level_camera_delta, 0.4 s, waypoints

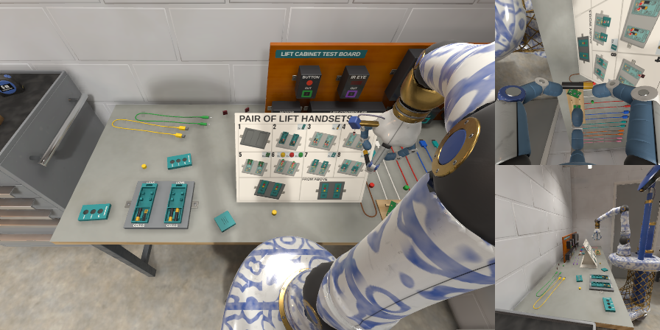R 316 469 352, 1 100 1, 59 -1 81, 44, tips 0 -33 133, 26 17 133, -22 13 130. Base. Camera 727, 0 82 58, 100 0 0

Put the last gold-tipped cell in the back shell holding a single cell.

R402463510500498500485t500504499i498494498m500500500 B500500500
